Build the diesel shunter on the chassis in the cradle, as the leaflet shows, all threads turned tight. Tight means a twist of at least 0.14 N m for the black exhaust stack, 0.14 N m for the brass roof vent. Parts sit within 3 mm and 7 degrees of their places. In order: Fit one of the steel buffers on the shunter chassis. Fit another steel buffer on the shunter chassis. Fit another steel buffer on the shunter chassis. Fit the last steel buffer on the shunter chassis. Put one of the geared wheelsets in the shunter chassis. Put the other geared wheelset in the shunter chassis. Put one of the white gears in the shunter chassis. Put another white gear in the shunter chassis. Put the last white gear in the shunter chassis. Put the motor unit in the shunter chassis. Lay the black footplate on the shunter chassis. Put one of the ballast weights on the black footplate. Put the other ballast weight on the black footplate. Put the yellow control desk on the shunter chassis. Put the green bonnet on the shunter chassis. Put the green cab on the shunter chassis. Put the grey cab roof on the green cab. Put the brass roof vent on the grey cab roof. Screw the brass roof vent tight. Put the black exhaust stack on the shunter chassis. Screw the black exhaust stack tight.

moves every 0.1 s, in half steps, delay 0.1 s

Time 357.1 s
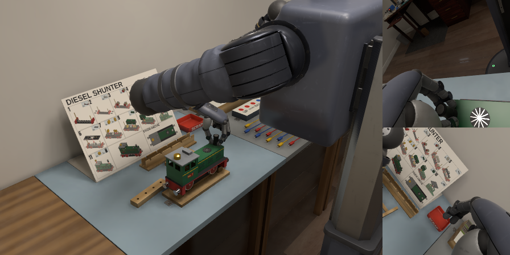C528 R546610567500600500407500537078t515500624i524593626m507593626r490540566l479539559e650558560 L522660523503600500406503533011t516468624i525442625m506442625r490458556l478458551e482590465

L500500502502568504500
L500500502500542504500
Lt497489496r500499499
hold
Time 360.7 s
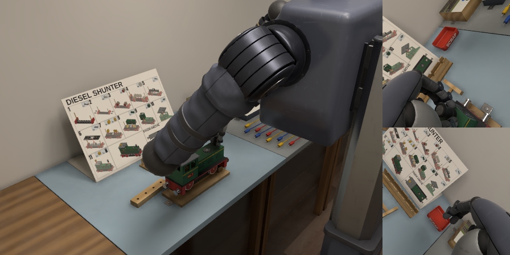C528 R547610567500600500407500537078t515500624i524593626m507593626r490540566l479539559e650558560 L522660523500600500528500404012t516468624i524442626m506440625r490460563l479461557e480615433

L494498501502578498500m499507497l501500498
L494498501502578498500r500500497l500500498
L494498503502572500500e449430520
L494498503502568500500t498489496m500506497r500499497l500500498
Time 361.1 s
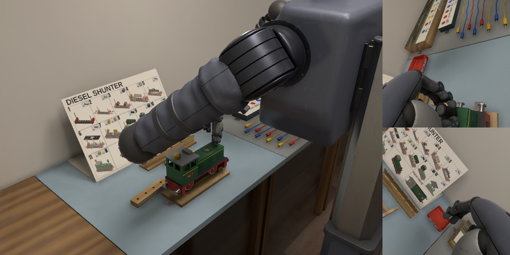C528 R547610567500600500407500537078t515500624i524593626m507593626r490540566l479539559e650558559 L522660523500600501472501404011t517468624i525442626m506441625r490460560l479460554e468602434

L495498506502564500500
L500498504500562500500r500499498l500499498
L502498502500564498500
L502496500500566498500
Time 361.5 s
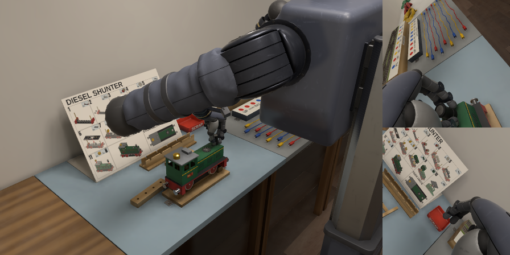C528 R547610567500600500407500537078t515500624i524593626m507593626r490540566l479539559e650558560 L522660523500600501430501428011t517468624i524442626m506441625r490459557l479460552e464591442

L502496500500566498500m500505498r500499499l500499499
L502496502502570498500
L502496502502576498500
L500496502500582498500r499499499
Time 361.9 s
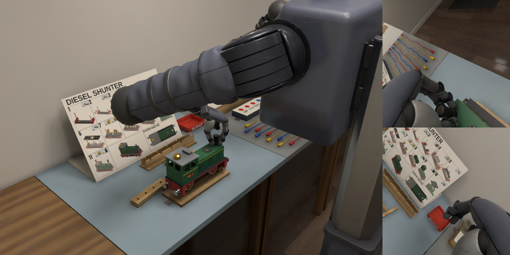C528 R546610567500600500407500537078t515500624i524593626m507593626r490540566l479539559e650558560 L522660523502600501404502472011t516468624i524443626m506441625r490458556l478459551e469592450

L500496504500586500500
L500496504500592500500
L500496504500596502500
L502498504502582504500
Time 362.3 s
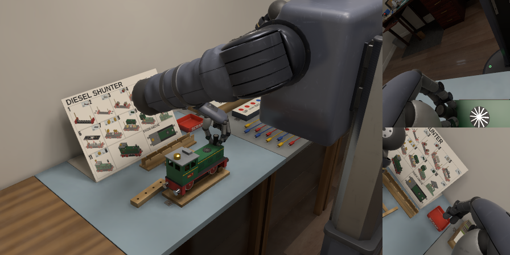C528 R547610567500600500407500537078t515500624i524593626m507593626r490540566l479539559e650558560 L522660523502600499407502537011t516468624i524442626m506441625r490457556l478458551e483590466

L502502504502562504500
L500502504502534502500
hold
hold
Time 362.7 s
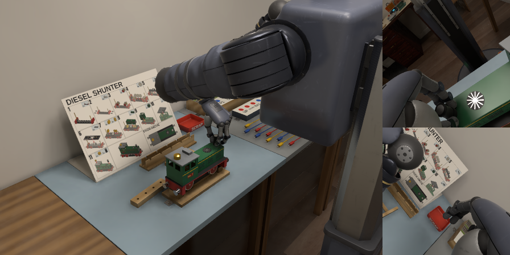C528 R547610567500600500407500537078t515500624i524593626m507593626r490540566l479539559e650558560 L522660523501600500428500569011t516468624i525442626m506441625r490457556l478458551e490588471

L500500502500500500500
hold
hold
hold
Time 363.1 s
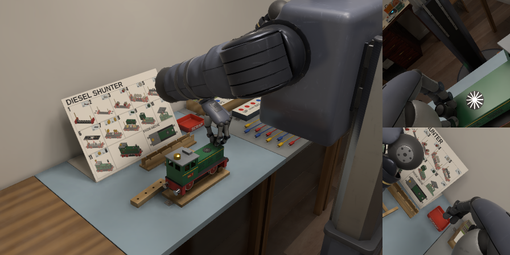C528 R547610567500600500407500537078t515500624i524593626m507593626r490540566l479539559e650558560 L522660523501600500428501569011t516468624i525442626m506440625r490457556l478458551e490588471

L500502502500494500500t498491498i498506498
L500502504500486502500t499496499i499502499m500502499
L500496504500468502500t500501500i500499500m500499500
L500492504500448500500t501502500i500498500m500498500
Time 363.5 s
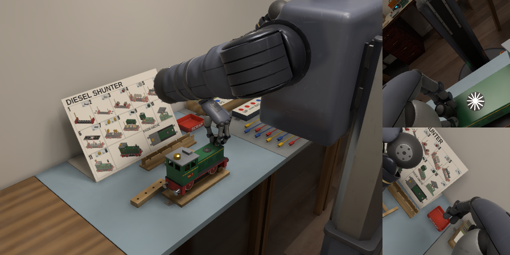C528 R547610567500600500407500537078t515500624i524593626m507593626r490540566l479539559e650558560 L522660523500600499420500559013t516468624i524441626m507439626r490457556l478458551e487589469

L502492502500426498500t501503500i500497500m500498500e438514445
L500494500500410496500t500504500i500497500m500497500e430516428
L500496498500408496500t499504500i500492499m500494500r500500503l501502502
L502498496500412498500i499493499r500501504l501503503
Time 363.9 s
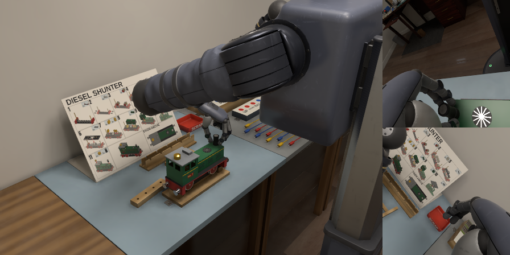C528 R546610567500600500407500537078t515500624i524593626m507593626r490540566l479539559e650558560 L522659523502600500400502501022t516472624i525436626m507435626r490457556l478459552e474592455

L504500496500418498500i499496500r500502507l501502505
L504500500500424498500e464502448
L502500500500430498500i500501500r500500504l500500503
L500500500500432500500r500500502
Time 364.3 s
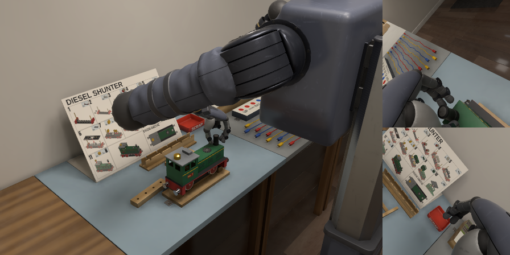C528 R547610567500600500407500537078t515500624i524593626m507593626r490540566l479539559e650558559 L522659523502600501416502446027t516474624i524432626m507432626r490459563l479461557e466593443

L498500502500434500500r500500502l500500502
L498500502500436500500
L496500502500436500500r500500502l501500502
L496500502500434502500
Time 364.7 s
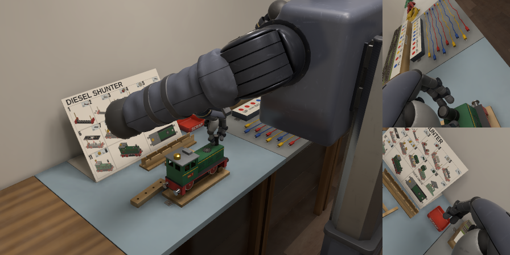C528 R547610567500600500407500537078t515500624i524593626m507593626r490540566l479539559e650558560 L522659523501600502452502412026t515474624i524432625m507432626r490459565l478461559e465598436

L496500500498430500500
L498500498500426500500
L500500498500420500500r500501500
L502500498498414500500t500498501i500504500m500505500
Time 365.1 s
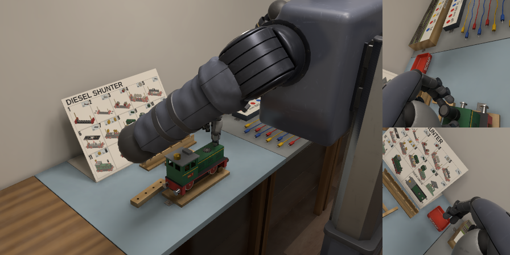C528 R546610567500600500407500537078t515500624i524593626m507593626r490540566l479539559e650558560 L521659523501600502506502400026t515474624i524432625m507432626r490459566l479461560e475611432

L504504498498420502500t500497501i500505500m500506500
L504508498498432502500t500496500i500505500m500506499e564536523
L502510500496452502500t499495500i500505500m500506500e546520523
L502508500496470502500t499495500i500505500m500506500e530510518
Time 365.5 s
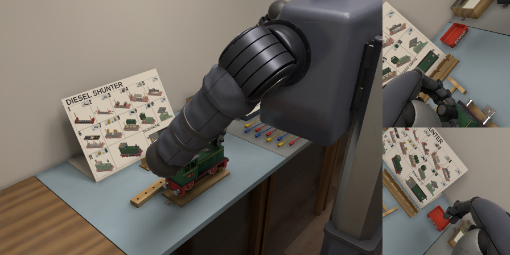C528 R547610567500600500407500537078t515500624i524593626m507593626r490540566l479539559e650558560 L522660523501600501554500416016t515470624i524438625m507439625r490460566l479461560e488620435

L500504500t500496500i500505500m500501500e515504510
Lt500499500i500501500m500502499
L500502498500506500500t501494498i499502499m500504498r500500499
L500502498500514500500t501489496i499504498m499507497r500500497l500500498
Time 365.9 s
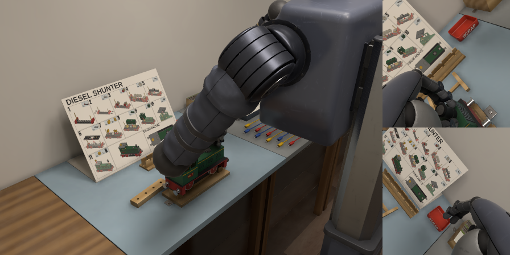C528 R547610567500600500407500537078t515500624i524593626m507593626r490540566l479539559e650558560 L522660523500600500557500418014t515469625i524440626m507440626r490460566l479461559e489620436

L500500498500530500500t502488496i499505498l501500497
L500498498500550500500t501491498r500500497
L498496500502574500500i499504499m500505498r500500497l501499497e432458482
L496496502504590500500t499492498m500505498r500500497
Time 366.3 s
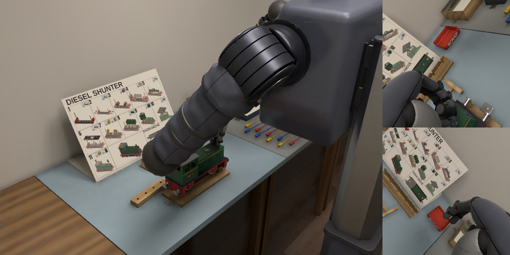C528 R547610567500600500407500537078t515500624i524593626m507593626r490540566l479539559e650558560 L522660523500600500523500403011t516467624i524441625m506441625r490460562l479461556e480615433

L494496501502588498500t499490497i499505499m500506498r500500497l500500498
L494496503502580498500t498489496i499506498r500500497l500500498
L495496506502574500500t498488496l500500498
L495496506502570500500r500499497l500499498
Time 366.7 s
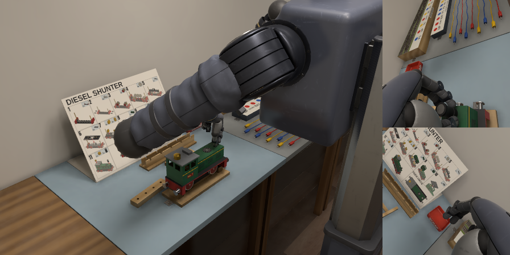C528 R547610567500600500407500537078t515500624i524593626m507593626r490540566l479539559e650558559 L522660523500600501461501408011t517467624i524441625m506442625r490460559l479460553e467601434

L500496504500566500500
L502496504500566498500t497488496l500499499
L504496502500568498500
L506496503502570498500r500499499l500499499
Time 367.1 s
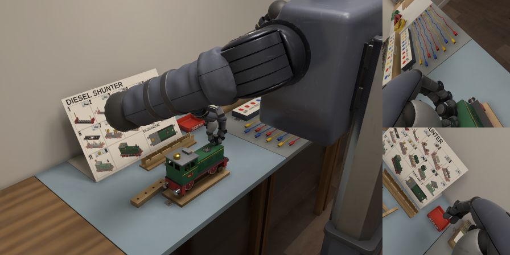C528 R546610567500600500407500537078t515500624i524593626m507593626r490540566l479539559e650558560 L522660523501600501421501438011t516467624i524441625m506442625r490459557l478459552e464591443

L506496501502572498500
L504496502500576498500
L504496502498584498500t497488496r499498499
L504494502498590500500
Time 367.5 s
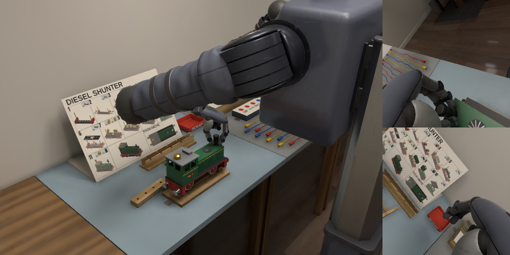C528 R546610567500600500407500537078t515500624i524593626m507593626r490540566l479539559e650558560 L522660523503600501400503492011t516467624i524441625m506442626r490458556l478459551e471592453

L502494502500598502500e567478584
L502496502500600502500
L502498502500584502500e575492563
L502500502502564504500
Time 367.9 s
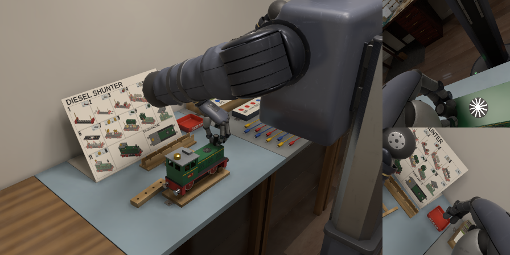C528 R547610567500600500407500537078t515500624i524593626m507593626r490540566l479539559e650558560 L522660523502600500418502557010t515467624i524441625m506441626r490457556l478459551e486589468

L502502502502536504500
L500500502500512502500
hold
hold
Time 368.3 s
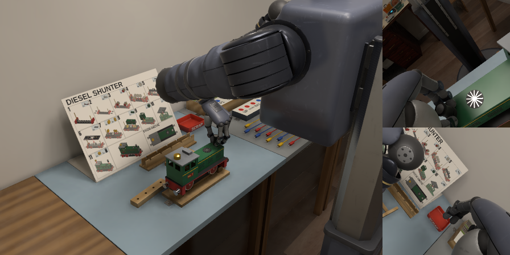C528 R547610567500600500407500537078t515500624i524593626m507593626r490540566l479539559e650558560 L522660523501600500428500569010t515466624i524441625m506441626r490457556l478459551e490589471

L502502502498494502500t498492498i499505499m500505498
L502500500498486502500t499497499i500502499m500502499
L500496500500468500500t500501500i500499500m500499500
L500492500500446498500t500502500i500498500m500498500
